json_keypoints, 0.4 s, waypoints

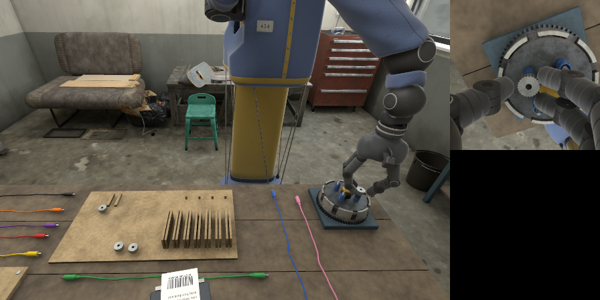R 732 200 118, 1 0 -100, -37 -93 -1, 22, tips 0 -23 177, 15 22 178, -15 21 178. Base. Camera 1228 -190 579, -82 -1 -57, -2 100 1
{"arm": {"points": [730.7, 200.0, 238.2, 739.5, 220.2, 118.4, 723.6, 180.8, 118.1], "thumb": [0.0, -23.3, 176.9], "index": [15.2, 22.0, 177.9], "middle": [-15.2, 21.2, 178.0]}, "base": [0.0, 0.0, 0.000]}

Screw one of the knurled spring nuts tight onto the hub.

{"arm": {"points": [727.7, 198.7, 237.9, 719.0, 218.4, 118.0, 738.6, 181.0, 117.9], "thumb": [0.0, -22.8, 176.4], "index": [15.2, 21.1, 177.7], "middle": [-15.2, 21.3, 178.0]}, "base": [0.0, -0.1, -0.001]}
